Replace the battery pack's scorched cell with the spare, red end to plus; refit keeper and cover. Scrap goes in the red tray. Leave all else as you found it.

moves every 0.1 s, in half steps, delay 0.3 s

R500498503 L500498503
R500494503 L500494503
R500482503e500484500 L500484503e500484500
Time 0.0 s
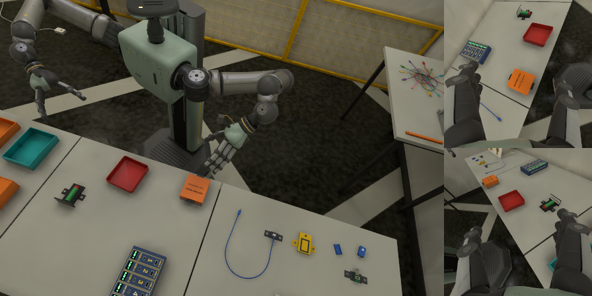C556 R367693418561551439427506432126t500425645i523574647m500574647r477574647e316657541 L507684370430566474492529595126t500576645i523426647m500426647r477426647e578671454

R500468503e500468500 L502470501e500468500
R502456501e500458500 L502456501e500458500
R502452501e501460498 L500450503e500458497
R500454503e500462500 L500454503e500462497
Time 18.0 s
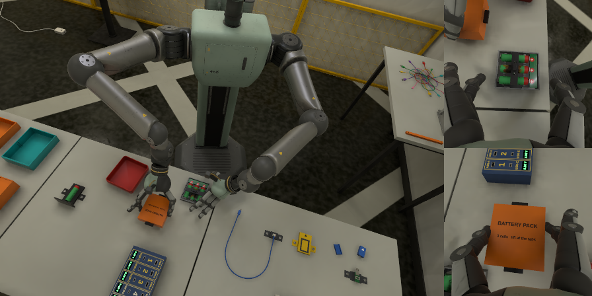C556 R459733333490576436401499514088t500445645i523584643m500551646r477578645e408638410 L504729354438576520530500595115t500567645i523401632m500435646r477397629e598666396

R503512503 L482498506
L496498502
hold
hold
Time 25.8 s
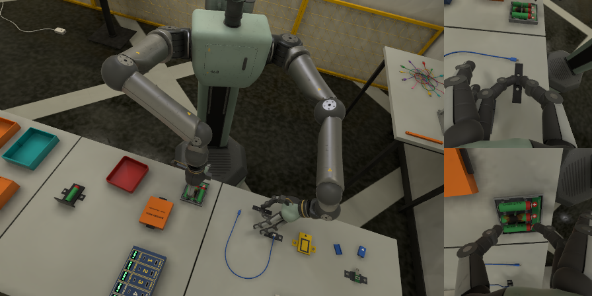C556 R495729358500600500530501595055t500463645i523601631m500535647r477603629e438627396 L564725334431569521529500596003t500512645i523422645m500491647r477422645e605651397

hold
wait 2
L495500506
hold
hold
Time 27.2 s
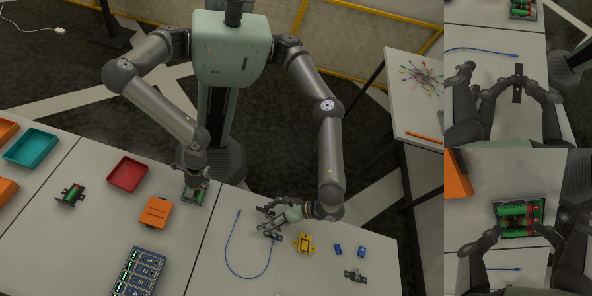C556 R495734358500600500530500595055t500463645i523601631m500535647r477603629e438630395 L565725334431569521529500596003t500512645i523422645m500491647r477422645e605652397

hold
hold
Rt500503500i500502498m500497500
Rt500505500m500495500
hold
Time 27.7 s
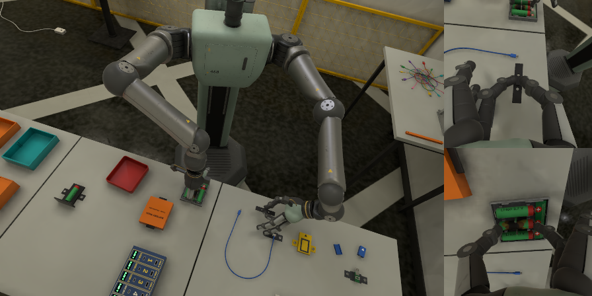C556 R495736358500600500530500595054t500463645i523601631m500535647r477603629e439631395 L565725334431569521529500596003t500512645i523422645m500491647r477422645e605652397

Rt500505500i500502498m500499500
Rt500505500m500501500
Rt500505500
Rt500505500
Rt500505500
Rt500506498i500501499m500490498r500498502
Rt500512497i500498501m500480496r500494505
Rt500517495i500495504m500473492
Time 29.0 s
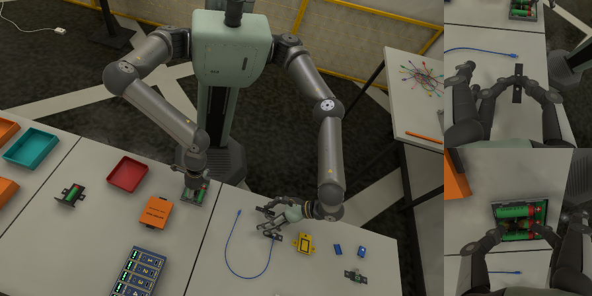C556 R495736357500600500530500595044t500469645i523593637m500530646r477597634e438631395 L565725334431569521529500596003t500512645i523422645m500491647r477422645e605652397

Ri500497502r500495503
R500494503r500495503
R500482503r500493504
R500466503500498500500
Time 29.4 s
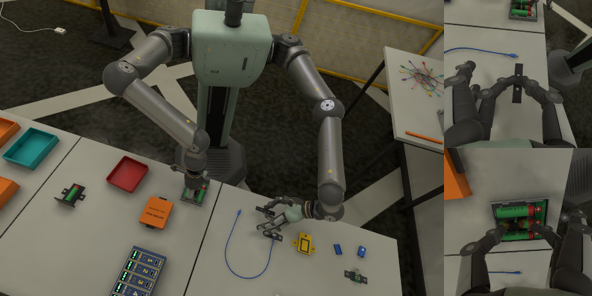C556 R495736357500600500530500595044t500469645i523590639m500530646r477590639e438631395 L565725334431569521529500596003t500512645i523422645m500491647r477422645e605652397

R497452503
R485450506500492503500
R466460513501480508500
R450474516501470511500
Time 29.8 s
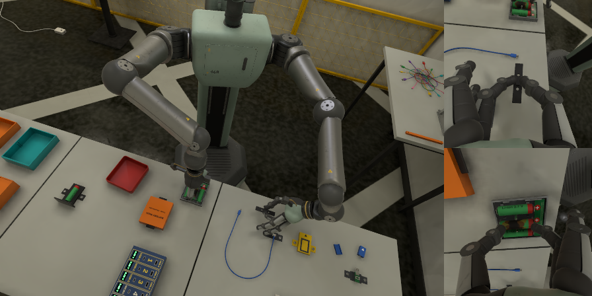C556 R495732357500600500529500596044t500469645i523588641m500531646r477583643e438629396 L565725334431569521529500596003t500512645i523422645m500491647r477422645e605652397

R443488518500466513500e488474514
R442494519500466513500
R442496519501466514500
R443496518500466516500
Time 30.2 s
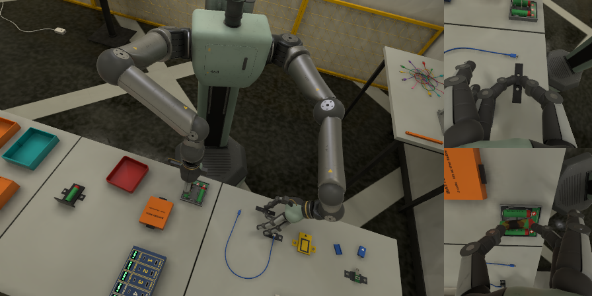C556 R488724359495600500516501599044t500469645i523587641m500531646r477581644e435623399 L565725334431569521529500596003t500512645i523422645m500491647r477422645e605652397

R445496519498466514500
R445496519497466513500
R444498520497466513500
R445498519495468512500 L499498504
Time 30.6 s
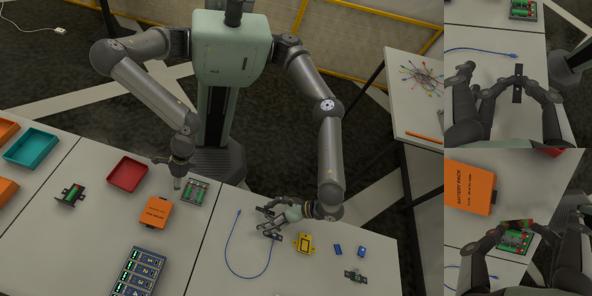C556 R474723363484599497486501599044t500469645i523587641m500531646r477581644e430618403 L565725334431569521529500596003t500512645i523422645m500491647r477422645e605652397

R444498520495468512500e473488522
R445498519495466512500
R444500520494466513500
R444500520492468512500
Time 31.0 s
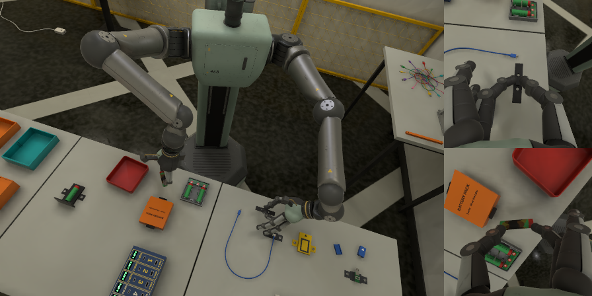C556 R461723366477597489462501592044t500469645i523587641m500531646r477581644e423615408 L565725334431569521529500596003t500512645i523422645m500491647r477422645e605652397

R442500519492466512500
R442502519491466511500
R444502520489466509500e427534549
R442502522489466509500e420546558
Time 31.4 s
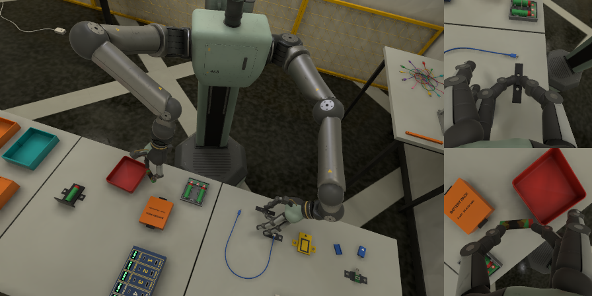C556 R450723370473594479442501581044t500469645i523587641m500531646r477581644e416614413 L565725334431569521529500596003t500512645i523422645m500491647r477422645e605652397

R441502521489466509500e417558571
R443502518491468508500e418572582
R445504519491468508500e417590598
R455506517491474508500e435580592
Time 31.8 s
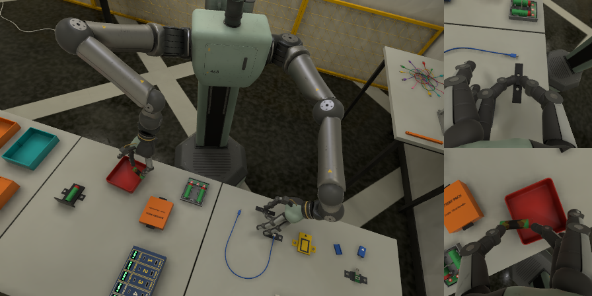C556 R438724373474590466422501563044t500469645i523587641m500531646r477581644e400621425 L565725334431569521529500596003t500512645i523422645m500491647r477422645e605652397

R468512513493482505500e460562569
R485512506496490505500e482538534
Re494514510
hold
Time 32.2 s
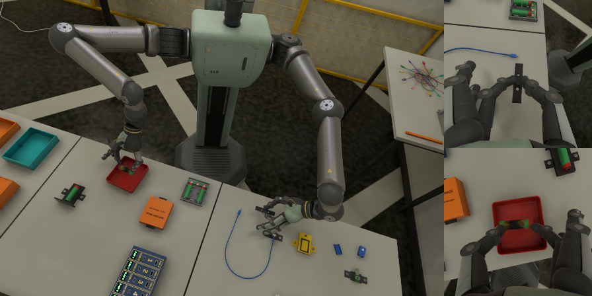C556 R425725377479586453409500542044t500469645i523587641m500531646r477581644e381641448 L565725334431570521529500596003t500512645i523422645m500491647r477422645e605652397

R503496503500500500500
hold
R503506503
R510520501498502499500
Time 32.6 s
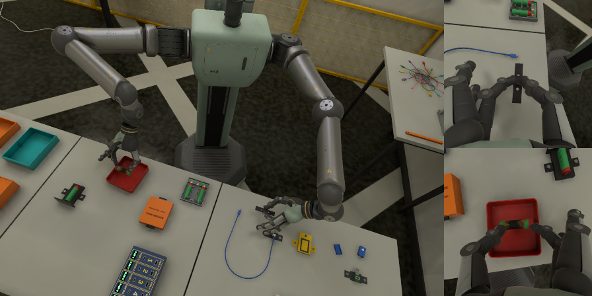C556 R424727377479585452408500539044t500469645i523587641m500531646r477581644e380643449 L565725334431570521529500596003t500512645i523422645m500491647r477422645e604652397

R514526499e507508477
R508526499e504512483
R504524501e502512491
R503520503e502510491
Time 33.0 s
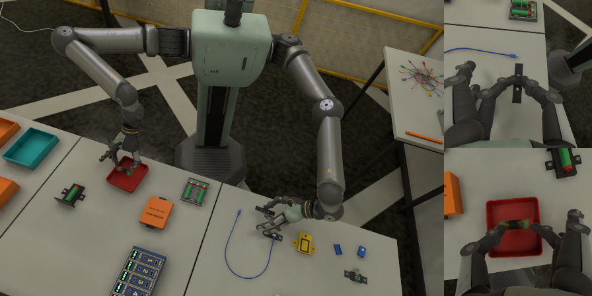C556 R425729377479585451408500540044t500469645i523587641m500531646r477581644e381643448 L565725334431570521529500596003t500512645i523422645m500491647r477422645e605652397

R500514503e501510493
R502506501
hold
hold
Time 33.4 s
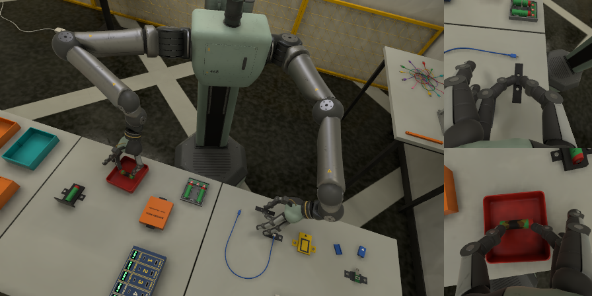C556 R426735376479585451408500540044t500469645i523587641m500531646r477581644e381646446 L565725334431570521529500596003t500512645i523422645m500491647r477422645e605652397

hold
hold
hold
R503496503
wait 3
Rt500515496i500501499m500478494r500501499
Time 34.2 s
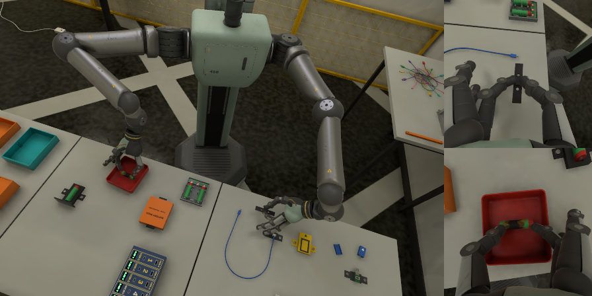C556 R426736376479585451408500540044t500469645i523587641m500531646r477581644e381647446 L565725334431570521529500596003t500512645i523422645m500491647r477422645e605652397

R502496501500502500500t500507498i500507495m500489497r500509494
Rt500497500i500511491m500501500r500517489e502504491
R503494503t500494500i500510493m500505500r500517489
R502494504t500493500i500510492m500506500r500512491
R500492503i500507494r500508494
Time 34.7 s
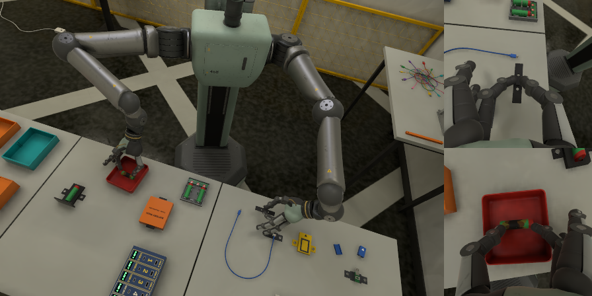C556 R426735376479585452409500541044t500469645i523590639m500531646r477585642e381646446 L565725334431570521529500596003t500512645i523422645m500491647r477422645e605652397

R500486503t500497500m500502500
R502478501t500499500i500503497
R502466501i500503498
R502456501
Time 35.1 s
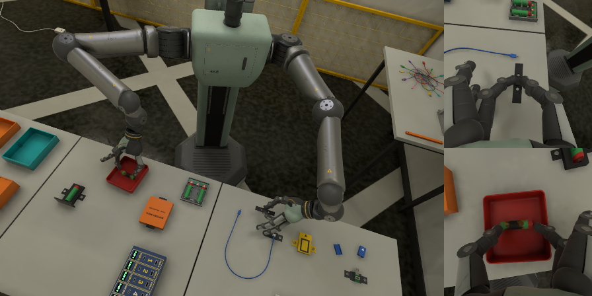C556 R426734376479585452409500541055t500463645i523600631m500536646r477601631e381647446 L565725334431570521529500596003t500512645i523422645m500491647r477422645e605652397

R502454504502500501500i500503497
R500458503
R502476501i500501499
R502490501
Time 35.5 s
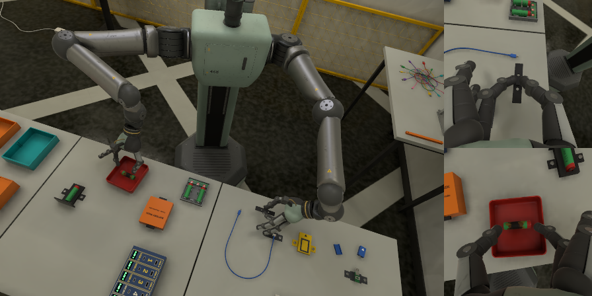C556 R426726376479585452409500541055t500463645i523602630m500536646r477603629e381645447 L565725334431569521529500596003t500512645i523422645m500491647r477422645e605652397

hold
hold
hold
Rt500494502m500506502
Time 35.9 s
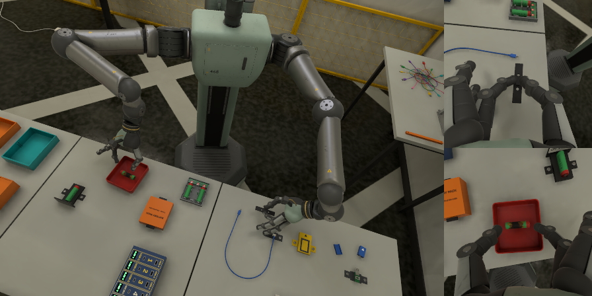C556 R426723376478585452409500541055t500463645i523603629m500536646r477603629e381644447 L565725334431570521529500596003t500512645i523422645m500491647r477422645e604652397

Rt500482504m500518504
Rt500473503m500530502
Rt500469499m500532498
Rm500523497
Rt500485497
Rt500491498
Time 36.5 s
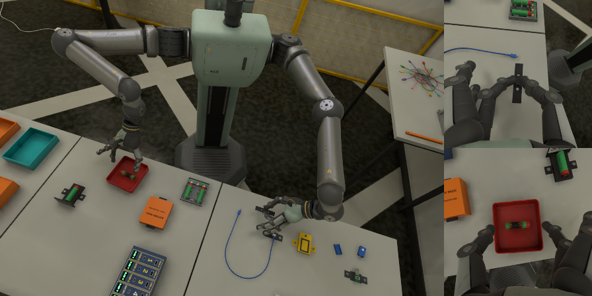C556 R426723376478585452409500541104t500440648i523603629m500562649r477603629e381644447 L565725334431570521529500596003t500512645i523422645m500491647r477422645e605652397

hold
R499498502t500500499m500498500
R484500491504498498500t500505500m500494500
R466500482510498498500t500508500m500491500
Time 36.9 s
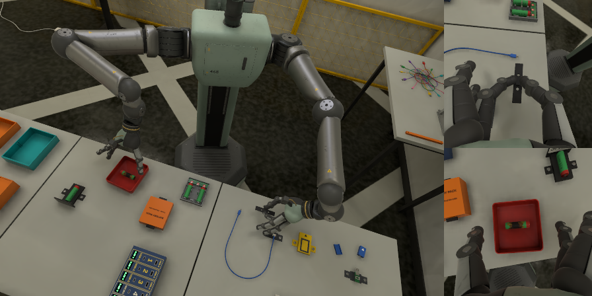C556 R426723376478585452409500541126t500426646i523603629m500574647r477603629e381644447 L565725334431570521529500596003t500512645i523422645m500491647r477422645e605652397

R449500473514498496500t500510499m500490499
R439500467518496494500t500510499m500490499
R436500464519496496500t500508499m500490499
R434502463519496496500t500507500m500489500e509486476
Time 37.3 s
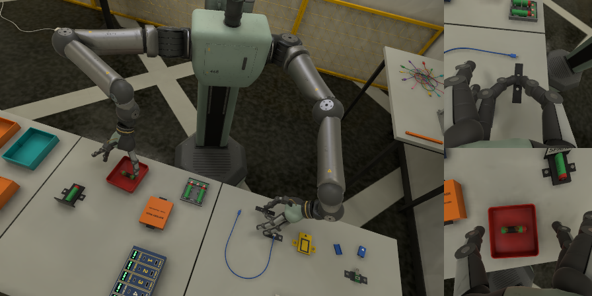C556 R421723373480588456408499540118t500431646i523603629m500567647r477603629e380645449 L565725334431570521529500596003t500512645i523422645m500491647r477422645e605652397

R437502463519496496500t500506500m500489500e510480472
R436500464519496496500t500507500m500488501e516480459
R434500463519496496500t500507500m500488496e521480450
R434502463519496496500t500508499m500488491e526478444
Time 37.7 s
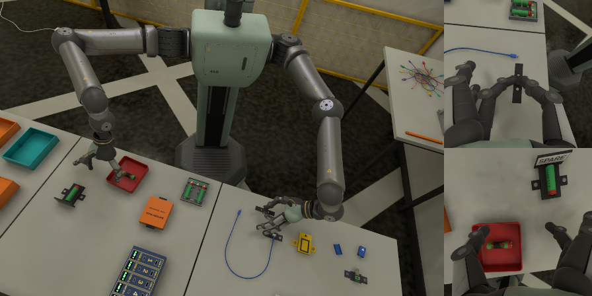C556 R405725364485595472407497536094t500441645i523603629m500553646r477603629e381644448 L565725334431570521529500596003t500512645i523422645m500491647r477422645e605652397

R434502463518498497500t500508500m500489487
R436500464518498497500t500509498m500490487
R439502467518496497500t500509496m500490492
R442502469517498496500t500509492m500490496
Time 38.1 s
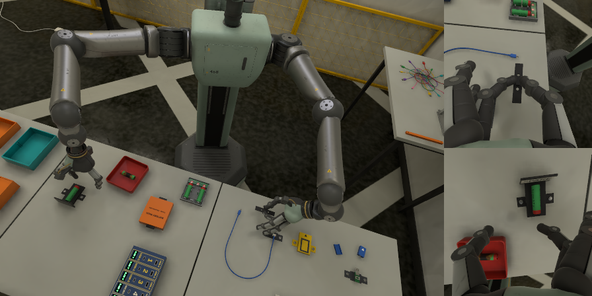C556 R392726357489598485406495533073t500448645i523603629m500539641r477603629e384641440 L565725334431570521529500596003t500512645i523422645m500491647r477422645e605652397

R457502477513498498500t500509489m500490499
R472504484508498499500t500510487m500494500
R482510490t500510490m500496500
R487516494502500501500t500509494
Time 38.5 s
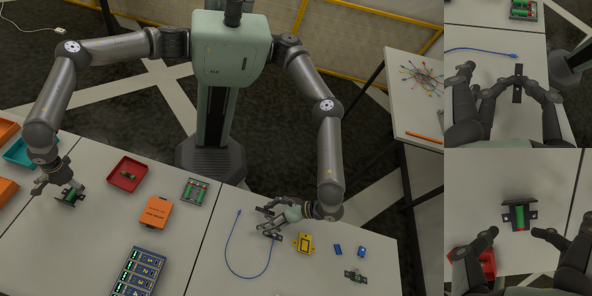C556 R379727349493600498405494531051t500458641i523603629m500527631r477603629e394638424 L565725334431570521529500596003t500512645i523422645m500491647r477422645e605652397

R493522499502500501500t500507498
R500522503t500506500
R502514504
Rt500505500i500498502m500495498r500499501
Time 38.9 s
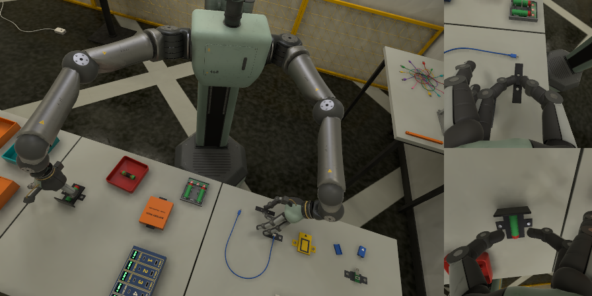C556 R375730347493600501405493529034t500470628i523603629m500522631r477603629e402641415 L565725334431570521529500596003t500512645i523422645m500491647r477422645e605652397

Rt500501501i500500501m500500499r500500499
Rt500499500m500499499r500500499
R503500503t500501500m500500501r500501499
R509512505500502500500t500504500
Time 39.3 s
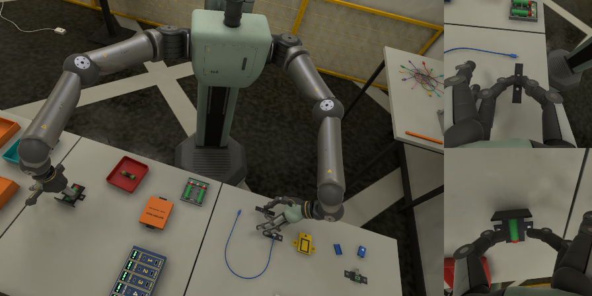C556 R375733347493600502405493529026t500475629i523602629m500519630r477602630e402643414 L565725334431570521529500596003t500512645i523422645m500491647r477422645e605652397

R513524506t500503499m500497499r500500501
R510524506t500502500m500499500r500499501
R506518505m500498499
R503516505t500504498i500499500m500494497r500498502
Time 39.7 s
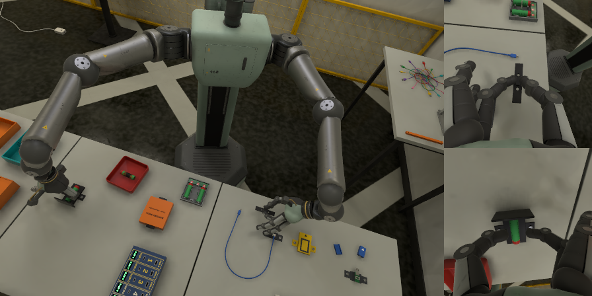C556 R376735347493600502405493530026t500476629i523601630m500520631r477603628e402643414 L565725334431570521529500596003t500512645i523422645m500491647r477422645e605652397

R502516504t500501500i500501499m500501501r500501499
R503514503t500502500i500502498m500502501r500503497
R503512503t500500501i500503498
R503506503i500504496
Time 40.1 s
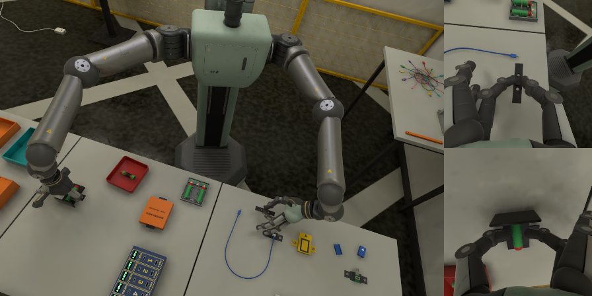C556 R376740348493600502405493530020t500479628i523600632m500516629r477600632e401646415 L565725334431570521529500596003t500512645i523422645m500491647r477422645e605652397

Ri500503497r500503497
Ri500502498
hold
R502498504
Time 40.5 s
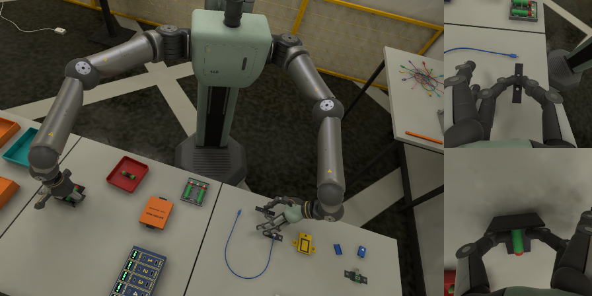C556 R377742347493600502405493530022t500479629i523602630m500519630r477600631e401647414 L565725334431570521529500596003t500512645i523422645m500491647r477422645e605652397

R502502504500502500500
R502506504
R503496503500500500500
R500496503
hold
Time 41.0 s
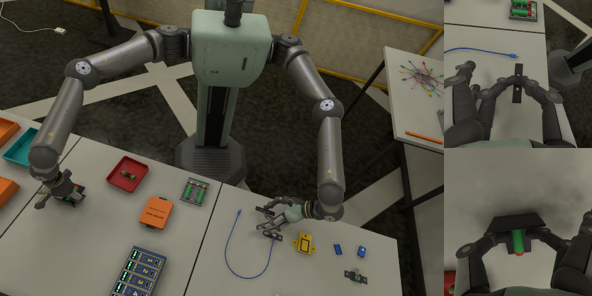C556 R377743347494600502405493531022t500480628i523603629m500519630r477600631e401647414 L565725334431570521529500596003t500512645i523422645m500491647r477422645e605652397

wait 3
R502496504t500501500m500499500r500502498
R502494504t500504500m500496500
Rt500505500m500495500
R503494503r500503497
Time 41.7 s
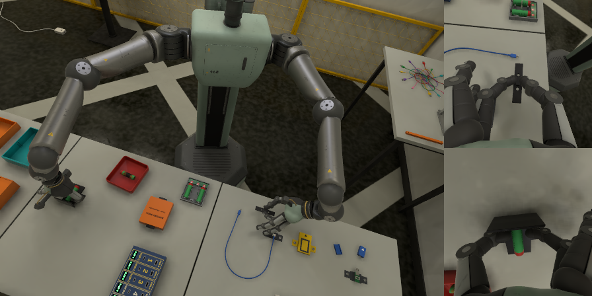C556 R377743347494600502405493531022t500479629i523603629m500519630r477600631e402647414 L565725334431570521529500596003t500512645i523422645m500491647r477422645e605652397

Rt500499500m500495500
Rm500495500
Rt500501499i500499501m500497499r500503497
Rt500503499i500497503m500497498r500502499
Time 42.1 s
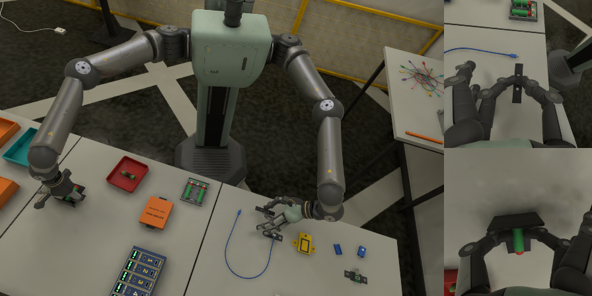C556 R377742347494600502405493531014t500483629i523603629m500514630r477599632e401647414 L565725334431570521529500596003t500512645i523422645m500491647r477422645e605652397

Rt500505498i500495504m500496497r500501499
Ri500495504m500495498r500500499
Rm500494497r500498502
Rt500505498i500495504m500493497r500495504
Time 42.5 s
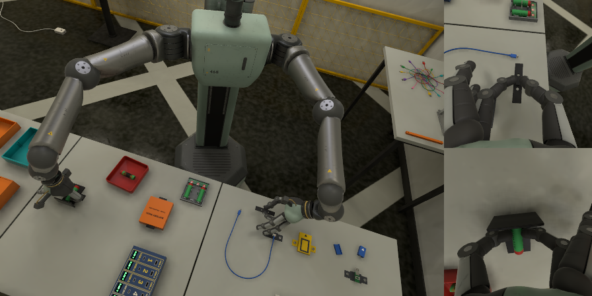C556 R376742347494600502405493531012t500482629i523602630m500512630r477599632e401647414 L565725334431570521529500596003t500512645i523422645m500491647r477422645e605652397

Rt500506498i500495504m500492496r500494504
Rt500506497i500495504m500491495r500497502
hold
Rt500507496i500497502m500489494r500504497
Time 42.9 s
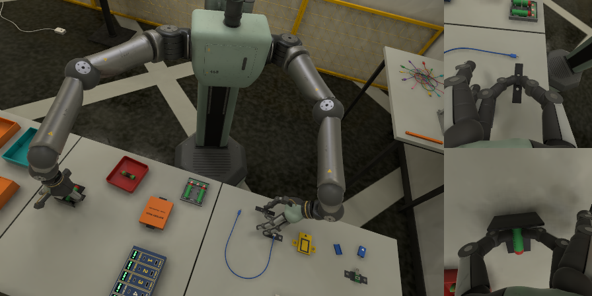C556 R377742347494600502405493531012t500483629i523596635m500513630r477597634e401647414 L565725334431570521529500596003t500512645i523422645m500491647r477422645e605652397

hold
Rt500508496i500498501m500488494r500503498
Ri500497501m500487493
Rt500509495i500497502m500486492r500501499
Rt500510495i500496502m500485492
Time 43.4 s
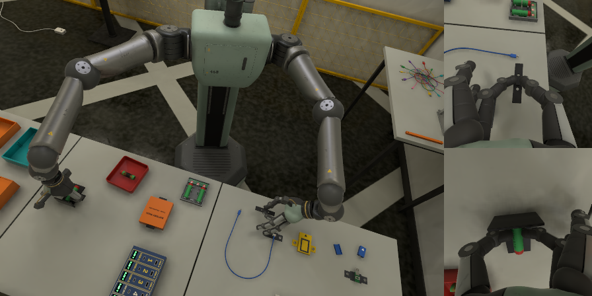C556 R377742347494600502405493531012t500483629i523591638m500513630r477592638e401647414 L565725334431570521529500596003t500512645i523422645m500491647r477422645e605652397

Rt500510494i500496502m500485491r500499500
Rt500511494i500496502m500484491r500497502
R502496504i500497502m500483490r500495503
R502486504t500512493i500497502m500482489r500493504
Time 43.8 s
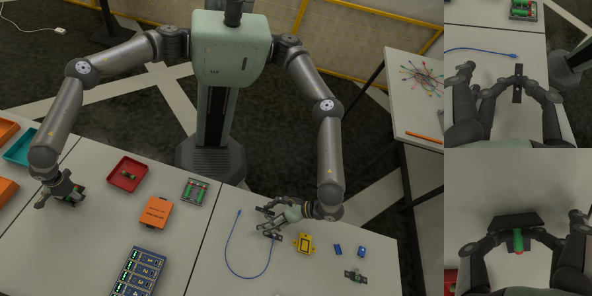C556 R377742347494600502405493531012t500483629i523585641m500513631r477592637e401647414 L565725334431570521529500596003t500512645i523422645m500491647r477422645e605652397

R503472503
R503454503t500513492i500497502m500481488r500494503
R507444504i500497501m500480487r500494503
R533446504i500497501r500493503
R561456505
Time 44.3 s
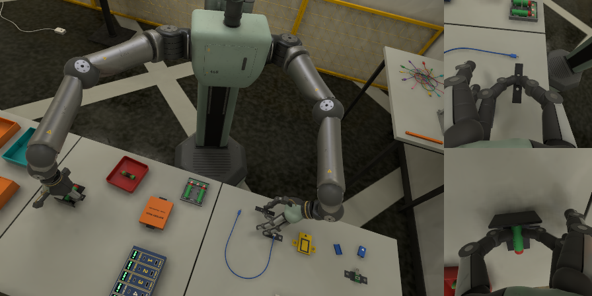C556 R377739347494600502405493531012t500483629i523583643m500513631r477586641e401646415 L565725334431570521529500596003t500512645i523422645m500491647r477422645e605652397

R584472506499500502500i500498501
R601486507496500502500
R608492505e503482503
R608492505497500500500e513478490
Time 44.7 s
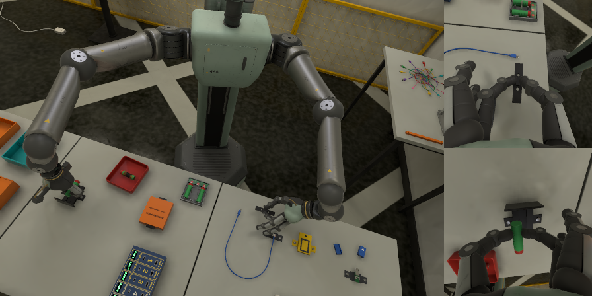C556 R383729348493600502405493530012t500483630i523579644m500513631r477580644e400640418 L565725334431570521529500596003t500512645i523422645m500491647r477422645e605652397

R607494507497500500500e516484487
R607496507497500500500
R605496505497500500500
R607496504497500500500e534484469
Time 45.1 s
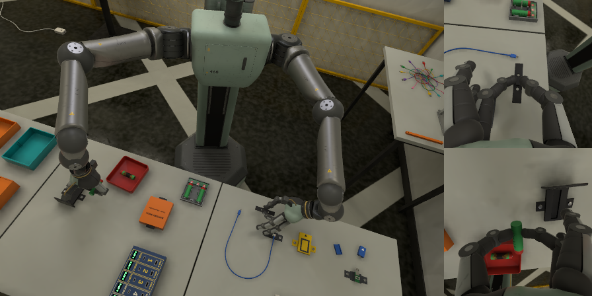C556 R408727349492600498405493531012t500483630i523578645m500513631r477579644e399635419 L565725334431569521529500596003t500512645i523422645m500491647r477422645e605652397

R607498507497498500500e542478465
R607498507497498500500e547482463
R607500507497500500500e548492462
R605498505497500500500e550500459
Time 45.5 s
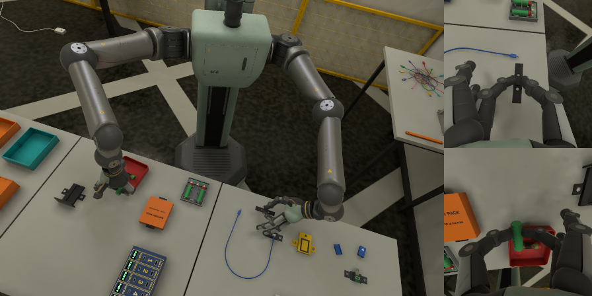C556 R431727350491600496405493531012t500483630i523578645m500513631r477579644e406632414 L565725334431570521529500596003t500512645i523422645m500491647r477422645e605652397

R605500505497500500500e560490459
R607500507497500500500e573478460
R604500507496500502500
R605500505
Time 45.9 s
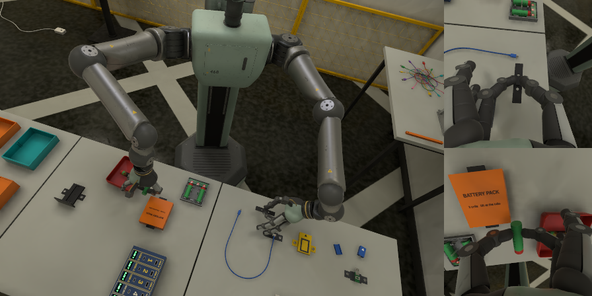C556 R455727351491599493405493531012t500483630i523578645m500513631r477579644e417629406 L565725334431569521529500596003t500512645i523422645m500491647r477422645e605652397

R603502506497500500500
R594504506497498500500
R571504505497500500500
R550506503
